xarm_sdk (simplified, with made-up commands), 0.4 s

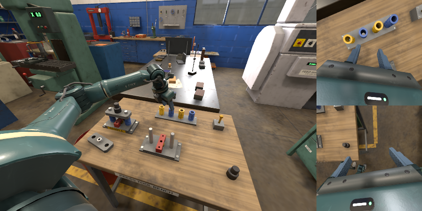R 417 -280 243, 40 16 -90, 38 -92 0, 110. L 574 257 127, 35 -14 -92, -37 -93 0, 50. Base. Camera 105 44 489, 71 41 -57, 50 -86 0
right.set_servo_cartesian([417.5, -279.7, 242.7, 180.0, -25.5, 22.5])
right.set_gripper_position(850)
left.set_servo_cartesian([574.2, 257.3, 126.7, 179.8, -22.4, -21.7])
left.set_gripper_position(383)
base.move(0.0, 0.0, 0.0)

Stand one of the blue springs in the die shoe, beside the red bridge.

right.set_servo_cartesian([417.4, -279.8, 242.7, 180.0, -25.5, 22.5])
left.set_servo_cartesian([622.3, 267.2, 99.7, 180.3, -21.2, -29.3])
base.move(-0.1, 0.0, 0.0)
